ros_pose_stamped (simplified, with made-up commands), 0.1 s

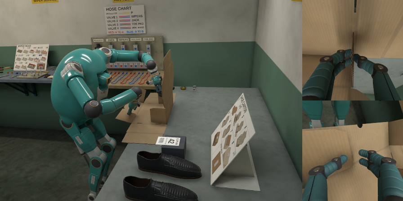R 350 -66 48, -35 54 -76, 26 84 47, 25, tips 0 -21 143, 12 22 145, -12 22 145. L 516 170 81, 31 -2 -95, 0 100 -2, 0, tips 0 8 144, 12 -7 146, -12 -5 145. Base. Camera 867 -1546 735, -23 90 -37, 97 23 -6
right_pose: {position: {x: 0.3497, y: -0.0657, z: 0.0476}, orientation: {x: -0.080, y: -0.936, z: -0.271, w: 0.211}}
right_gripper: {position: 0.0255}
right_thumb: {thumb_x: 0.0000, thumb_y: -0.0205, thumb_z: 0.1427}
right_index: {index_x: 0.0115, index_y: 0.0217, index_z: 0.1449}
right_middle: {middle_x: -0.0115, middle_y: 0.0224, middle_z: 0.1450}
left_pose: {position: {x: 0.5157, y: 0.1704, z: 0.0811}, orientation: {x: -0.002, y: 0.987, z: -0.009, w: 0.159}}
left_gripper: {position: 0.0000}
left_thumb: {thumb_x: 0.0000, thumb_y: 0.0079, thumb_z: 0.1442}
left_index: {index_x: 0.0115, index_y: -0.0066, index_z: 0.1464}
left_middle: {middle_x: -0.0115, middle_y: -0.0054, middle_z: 0.1452}
base: {forward: 0.0000, left: 0.0000, turn_left: 0.000}

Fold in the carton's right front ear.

right_pose: {position: {x: 0.3535, y: -0.0689, z: 0.0537}, orientation: {x: -0.083, y: -0.931, z: -0.287, w: 0.209}}
right_gripper: {position: 0.0142}
right_thumb: {thumb_x: 0.0000, thumb_y: -0.0146, thumb_z: 0.1418}
right_index: {index_x: 0.0115, index_y: 0.0148, index_z: 0.1439}
right_middle: {middle_x: -0.0115, middle_y: 0.0154, middle_z: 0.1440}
left_pose: {position: {x: 0.5141, y: 0.1709, z: 0.0715}, orientation: {x: -0.001, y: 0.988, z: -0.008, w: 0.152}}
left_thumb: {thumb_x: 0.0000, thumb_y: -0.0119, thumb_z: 0.1334}
left_index: {index_x: 0.0115, index_y: 0.0117, index_z: 0.1373}
left_middle: {middle_x: -0.0115, middle_y: 0.0092, middle_z: 0.1384}
